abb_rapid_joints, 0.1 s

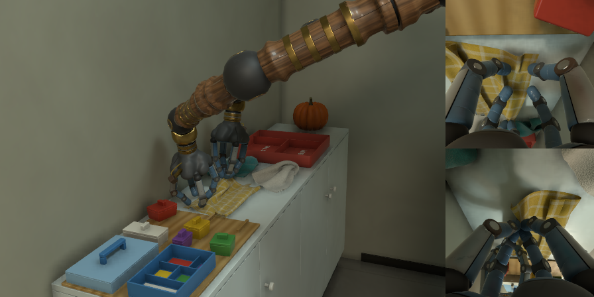R joints -45 73 112 75 115 70 4, 758 -88 821, 7 21 -98, -72 69 10, 0, tips 0 -10 179, 13 2 179, 1 9 181, -11 0 181. L joints 21 66 -103 56 88 -57 -100, 790 58 784, 1 -25 -97, 71 68 -18, 47, tips 0 33 178, 33 -1 179, 0 -34 178, -34 0 179. Torso joints 444. Base. Camera 59 1326 1391, 43 -86 -29, -90 -44 -4
T_ROB_R: MoveAbsJ [-45.4,73.4,111.6,75.0,115.0,69.6,3.8], vmax, fine, tool0;
T_ROB_R: g_MoveTo 0.0;
T_ROB_R: Set_thumb [0.0,-10.1,179.2];
T_ROB_R: Set_index [13.3,2.1,179.5];
T_ROB_R: Set_middle [0.6,8.7,180.5];
T_ROB_R: Set_ring [-10.9,-0.3,181.2];
T_ROB_L: MoveAbsJ [20.7,66.0,-102.5,56.4,88.2,-57.3,-99.7], vmax, fine, tool0;
T_ROB_L: g_MoveTo 46.7;
T_ROB_L: Set_thumb [0.0,32.8,178.3];
T_ROB_L: Set_index [33.4,-0.6,178.7];
T_ROB_L: Set_middle [-0.3,-33.5,178.5];
T_ROB_L: Set_ring [-33.7,-0.2,178.6];
Set_torso [444.3];
Set_base [0.0,0.0,0.0];

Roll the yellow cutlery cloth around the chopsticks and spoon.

T_ROB_R: MoveAbsJ [-45.3,73.4,111.6,74.9,114.9,69.6,3.9], vmax, fine, tool0;
T_ROB_R: Set_thumb [0.0,-2.2,174.8];
T_ROB_R: Set_index [0.7,0.3,172.9];
T_ROB_R: Set_middle [0.4,-5.3,172.5];
T_ROB_R: Set_ring [4.8,0.0,172.0];
T_ROB_L: MoveAbsJ [20.5,65.8,-102.5,55.9,88.2,-57.2,-100.0], vmax, fine, tool0;
T_ROB_L: g_MoveTo 47.9;
T_ROB_L: Set_thumb [0.0,34.2,178.8];
T_ROB_L: Set_index [34.1,-0.5,179.2];
T_ROB_L: Set_middle [-0.2,-33.6,178.5];
T_ROB_L: Set_ring [-34.0,-0.1,178.6];
Set_base [-0.1,0.0,0.0];
